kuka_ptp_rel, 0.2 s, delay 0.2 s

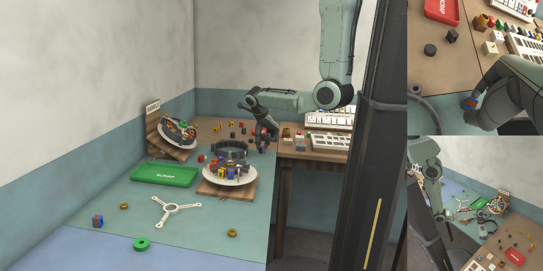R joints 37 -12 99 -28 -89 95, 274 -251 38, 10 12 -99, -64 -75 -16, 13, tips 20 33 149, 20 79 150, 8 52 89, -14 48 80. Torso joints 833. Base. Camera 204 1029 512, 26 -91 -32, -96 -27 0

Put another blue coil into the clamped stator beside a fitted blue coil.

GRIP(6.0)
SET_thumb({thumb_x -0.4, thumb_y 0.1, thumb_z 0.1})
SET_index({index_x -0.1, index_y -1.4, index_z 0.0})
